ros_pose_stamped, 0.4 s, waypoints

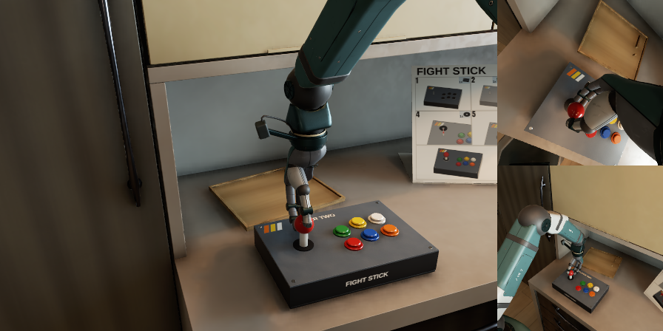R 552 -98 102, -53 30 -79, 69 -39 -61, 37, tips 15 21 124, 24 73 126, 7 73 125. Camera 78 362 519, 73 -53 -42, -60 -80 -4
pose: {position: {x: 0.5522, y: -0.0977, z: 0.1016}, orientation: {x: -0.818, y: -0.477, z: 0.162, w: 0.277}}
gripper: {position: 0.0371}
thumb: {thumb_x: 0.0153, thumb_y: 0.0208, thumb_z: 0.1245}
index: {index_x: 0.0243, index_y: 0.0727, index_z: 0.1255}
middle: {middle_x: 0.0067, middle_y: 0.0732, middle_z: 0.1251}

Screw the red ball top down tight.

pose: {position: {x: 0.5517, y: -0.0953, z: 0.1013}, orientation: {x: -0.508, y: -0.800, z: 0.270, w: 0.172}}
gripper: {position: 0.0367}
thumb: {thumb_x: 0.0152, thumb_y: 0.0206, thumb_z: 0.1240}
index: {index_x: 0.0243, index_y: 0.0728, index_z: 0.1255}
middle: {middle_x: 0.0068, middle_y: 0.0733, middle_z: 0.1250}
